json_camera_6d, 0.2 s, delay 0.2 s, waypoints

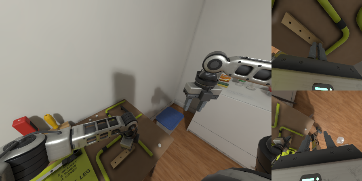R 258 80 412, 0 83 55, 99 6 -8, 46. L -28 302 495, 0 83 56, 32 -53 79, 8. Base. Head -26 34. Camera 561, 0 -83 -55
{"right": {"position": [0.258, 0.080, 0.412], "rotation": [0.104, -0.550, 0.828, 0.995, 0.061, -0.084], "gripper": 0.046}, "left": {"position": [-0.028, 0.302, 0.495], "rotation": [-0.949, -0.172, 0.264, 0.315, -0.531, 0.787], "gripper": 0.008}, "base": [0.000, 0.000, 0.000], "head": [-0.445, 0.586]}

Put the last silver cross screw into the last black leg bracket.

{"right": {"position": [0.257, 0.080, 0.412], "rotation": [0.117, -0.553, 0.825, 0.993, 0.074, -0.091], "gripper": 0.046}, "left": {"position": [-0.046, 0.283, 0.479], "rotation": [-0.948, -0.178, 0.263, 0.318, -0.522, 0.792], "gripper": 0.000}, "base": [0.000, 0.000, 0.000], "head": [-0.445, 0.586]}
